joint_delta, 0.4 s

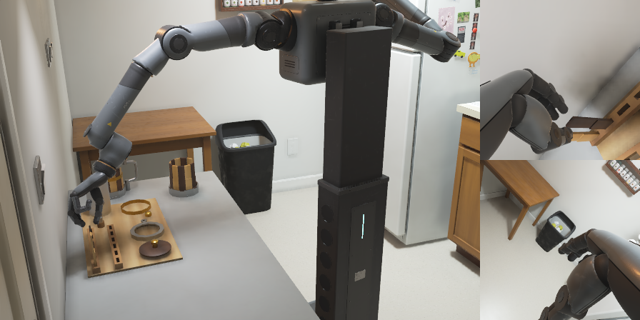R joints -29 61 57 134 80 -89 13, 373 -477 1343, 0 0 -100, 100 0 0, 96, tips 17 -13 122, 29 106 123, 6 107 125, -18 107 121. L joints 16 93 -105 54 -95 15 -106, 54 822 961, -42 8 -91, -18 -98 0, 21, tips 16 -28 123, 25 -65 124, 6 -66 125, -13 -40 67. Torso joints 893. Base. Camera -1296 1072 1603, 82 -45 -34, -49 -87 -3

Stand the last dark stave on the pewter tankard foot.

R499499501500500500499500 L508447458447546484489492t501497500i500503500m500504499r500501500 B500500500
